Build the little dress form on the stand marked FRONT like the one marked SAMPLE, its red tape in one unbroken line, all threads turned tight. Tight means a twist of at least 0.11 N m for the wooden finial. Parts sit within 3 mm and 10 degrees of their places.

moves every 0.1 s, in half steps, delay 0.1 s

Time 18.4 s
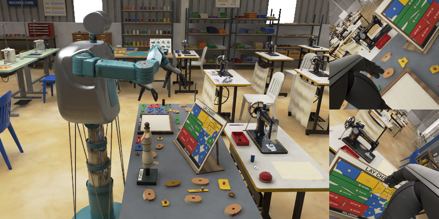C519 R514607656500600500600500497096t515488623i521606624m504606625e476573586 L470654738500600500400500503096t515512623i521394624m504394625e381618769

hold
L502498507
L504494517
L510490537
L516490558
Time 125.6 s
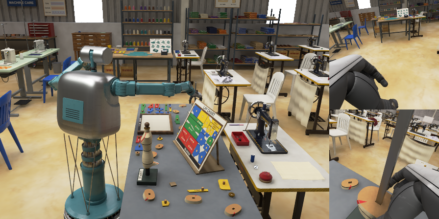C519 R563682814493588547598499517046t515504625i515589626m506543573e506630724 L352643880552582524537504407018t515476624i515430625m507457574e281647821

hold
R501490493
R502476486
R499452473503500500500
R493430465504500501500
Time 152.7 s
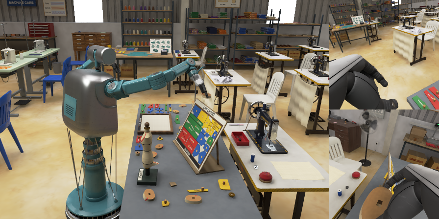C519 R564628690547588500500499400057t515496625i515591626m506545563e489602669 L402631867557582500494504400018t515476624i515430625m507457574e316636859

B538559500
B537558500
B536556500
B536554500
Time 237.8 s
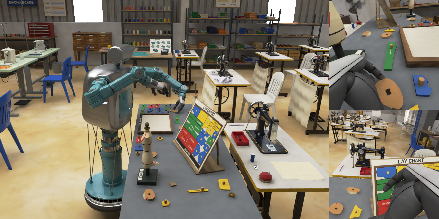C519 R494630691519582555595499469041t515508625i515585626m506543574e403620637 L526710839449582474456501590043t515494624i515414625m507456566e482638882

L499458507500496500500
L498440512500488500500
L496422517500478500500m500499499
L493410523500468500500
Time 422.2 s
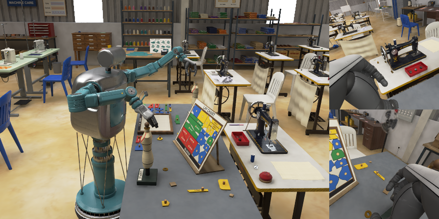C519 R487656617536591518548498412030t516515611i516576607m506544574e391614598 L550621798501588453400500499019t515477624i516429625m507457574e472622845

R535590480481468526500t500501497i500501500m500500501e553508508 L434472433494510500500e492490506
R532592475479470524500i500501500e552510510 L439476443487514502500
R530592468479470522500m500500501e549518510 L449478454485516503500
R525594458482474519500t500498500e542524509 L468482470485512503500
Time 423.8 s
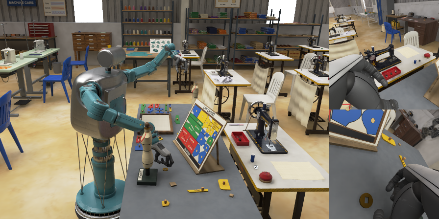C519 R500706601499600500580500439026t516518607i516575607m506544574e414626603 L531611779492582444401500513019t515477624i516429625m507457574e470620847

R513530516
R506532508e515512507
R502528504e510508506
R500520500500500497500
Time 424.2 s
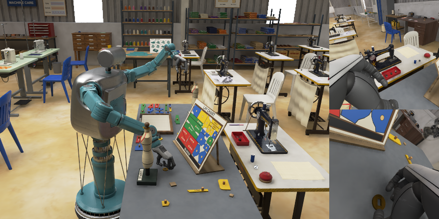C519 R502712604499600500579501439026t516518607i516575607m506544574e419629606 L531612779493582444401500513019t515477624i516429625m507457574e470620847

R500510500
R500504500500500500500
hold
R500500500
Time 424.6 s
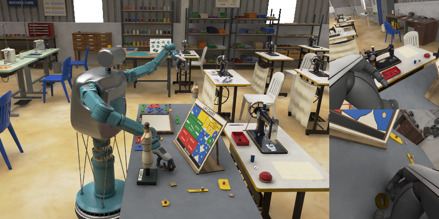C519 R502714604500600500580500439026t516518607i516575607m506544574e419631606 L531611779492582444401500513019t515477624i516429625m507457574e470620847

hold
hold
R500502500
R500504500
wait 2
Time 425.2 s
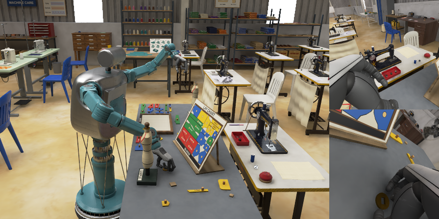C519 R502715604500600500579500439026t516518607i516575607m506544574e420631606 L531611779492582444401500513019t515477624i516429625m507457574e470620847

hold
Rt501505499i501495500
hold
Rt501504500
Ri500495500
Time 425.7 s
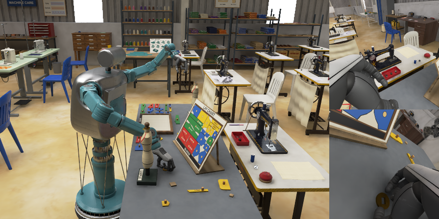C519 R502715604500600500579500439020t517522606i517571607m506544574e420631606 L531611779492582444401500513019t515477624i516429625m507457574e470620847

hold
Rt500502500i500495500
Rt500503500i500495501
Rt500504500
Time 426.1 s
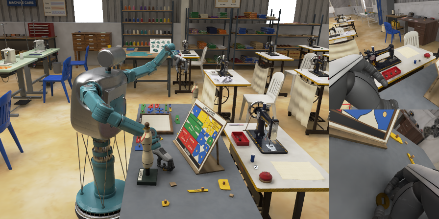C519 R502715604500600500579500439016t517524607i517566607m506544574e420631606 L531611779492582444401500513019t515477624i516429625m507457574e470620847

Rt500500499i500499500
R500504500t500502499i500498498m500500498
Rt500503499i501497498m500500497
Rm500500497
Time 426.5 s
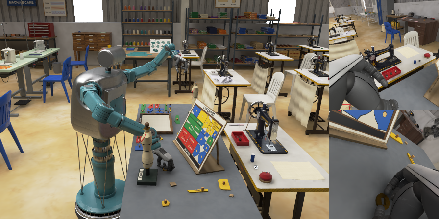C519 R502715604500600500579500439015t517525606i517565608m506544573e420631606 L531611779493582444401500513019t515477624i516429625m507457574e470620847

Rt500502499m500500497
Rm500500497
Rm500500497
hold
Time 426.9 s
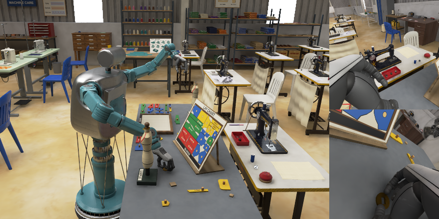C519 R502715604500600500579500439014t517526607i518566608m506544570e420631606 L531611779493582444401500513019t515477624i516429625m507457574e470620847

R498502499m500500497
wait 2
R500498500i500496498m500501498
R500494500
R501488498
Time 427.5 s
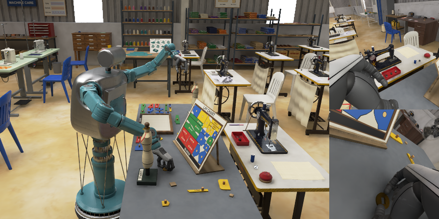C519 R502715604500600500579500439014t517526607i518566608m507544566e420631606 L531611779492582444401500513019t515477624i516429625m507457574e470620847

R500482500
R500478500
R499472502
R499456502
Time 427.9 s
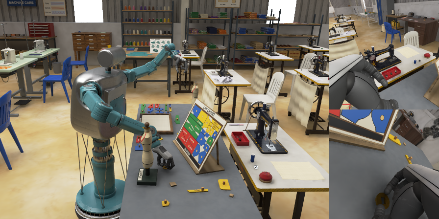C519 R502712604500600500580500439015t517526607i517566608m507545565e419629605 L531611779492582444401500513019t515477624i516429625m507457574e470620847

R496436505500498500500
R494416508499492502500e479456490
R491404508497488503500
R488396508495484503500
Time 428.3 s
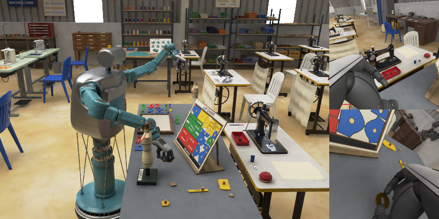C519 R501698605500600500581500441015t517526607i517566608m507545565e415623604 L531611779492582444401500513019t515477624i516429625m507457574e470620847

R487394510495480503500
R484396510496480505500
R485396508496482505500e471458497
R484394507497482503500e473460501
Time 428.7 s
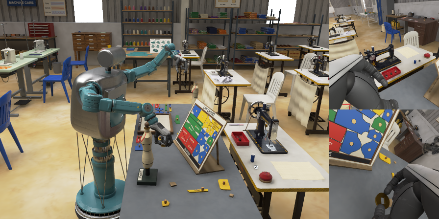C519 R498676607498600496588499452015t517526607i517566608m507545565e407615602 L531611779492582444401500513019t515477624i516429625m507457574e470620847

R481394507497484503500e472466499
R478398505499488502500e474474499
R477396502500490500500e473472501
R474394499500492500500e476468503
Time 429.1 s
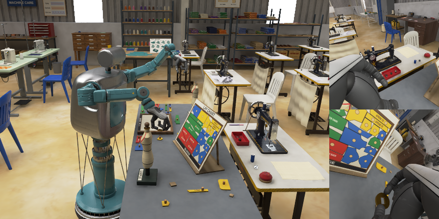C519 R494654608498600493593500463015t517526607i517566608m507545565e401607601 L531612779492582444401499513019t515477624i516429625m507457574e470620847

R471400497502494501500
R475412495
R478428492
R484452494
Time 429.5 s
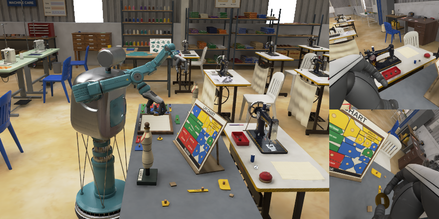C519 R489633607498600494594500467015t517526607i517566608m507545565e397602602 L531611779492582444401500513019t515477624i516429625m507457574e470620847

R488472495500500500500
R495486496
hold
hold
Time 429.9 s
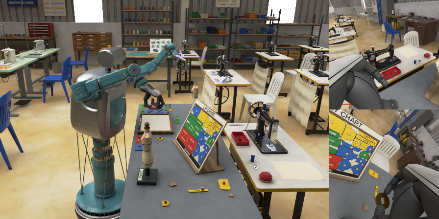C519 R486626606498600494594500467015t517526607i517566608m507545565e396600602 L531611779492582444401500513019t515477624i516429625m507457574e470620847

hold
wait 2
B500500504
B501501510
B502502518
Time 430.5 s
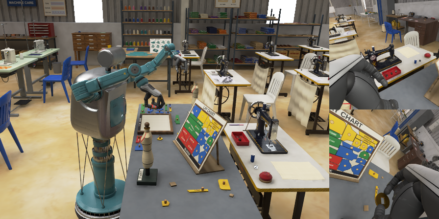C519 R487626607498600494595500468015t517526607i517566608m507545565e397600602 L531611780493582444401500512019t515477624i516429625m507457574e469620847

B502502525
B502503533
B503503539
B504504545
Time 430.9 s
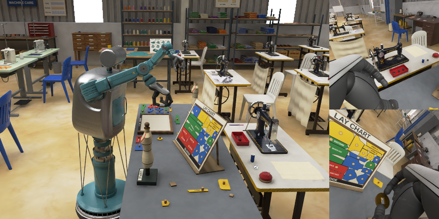C519 R499626617499600494597500476015t517526607i517566608m507545565e407600604 L528611793498582443400500503019t515477624i516429625m507457574e462620854

R502500501 B504504552
B504505558
B505505563
B505506567
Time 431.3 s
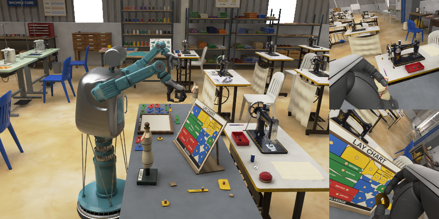C519 R519626638499600494600500492015t517526607i517566608m507545565e430600611 L519611817507582444401500487019t515477624i516429625m507457574e445620865

B506506571
B506507575
B506507578
B506507580
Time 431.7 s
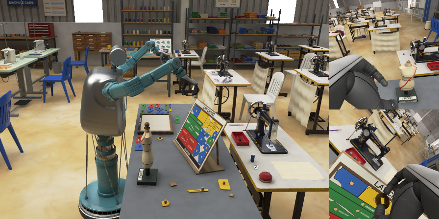C519 R541626672501600494599500514015t517526607i517566608m507545565e459600625 L501611846519582447406500466019t515477624i516429625m507457574e419620877

B506507582
B506507583
B506507583
B506508583
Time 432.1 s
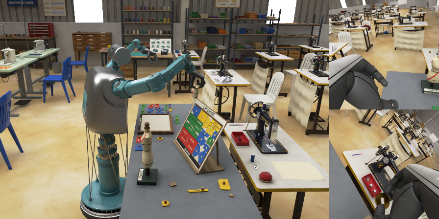C519 R555626715502600494592500538015t517526607i517566608m507545565e488600649 L474611874532582453418500443019t515477624i516429625m507457574e387620883

B506508582
B506507581
B506506579
B506506575
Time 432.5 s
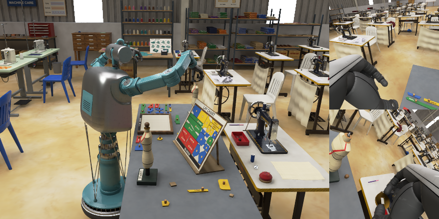C519 R558626761504600495580500560015t517526607i517566608m507545565e510600680 L440611894543582462434500425019t515477624i516429625m507457574e354620882

B506506571
B505506568
B505506563
B505505558
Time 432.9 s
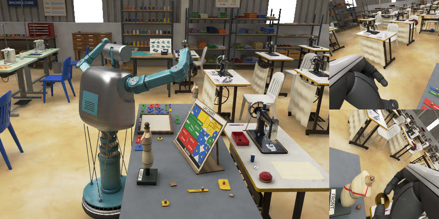C519 R552626799505600496565500576015t517526607i517566608m507545565e522600711 L408612904550582472452500412019t515477624i516429625m507457574e326620873

B504504552
B503504546
B503504539
B503503533
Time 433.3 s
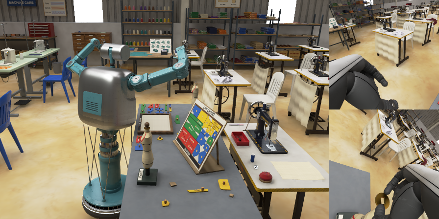C519 R543626825505600497553500585015t517526607i517566608m507545565e527600734 L384611907553582480466500406019t515477624i516429625m507457574e307620863

B502502526
B501501519
B501501511
hold
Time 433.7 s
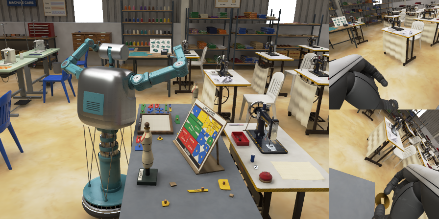C519 R537626837506600497547500589015t517526607i517566608m507545565e528600747 L373611907555582484473500404019t515477624i516429625m507457574e298620857

hold
hold
hold
hold
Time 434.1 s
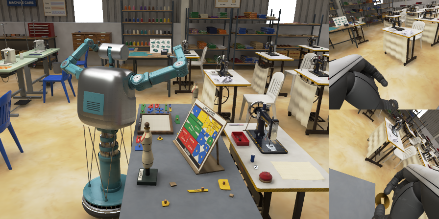C519 R537626837506600497546500589015t517526607i517566608m507545565e528600748 L373611907555582484473500404019t515477624i516429625m507457574e297620856

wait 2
R501498498
R507494495
R518490489
R535488474
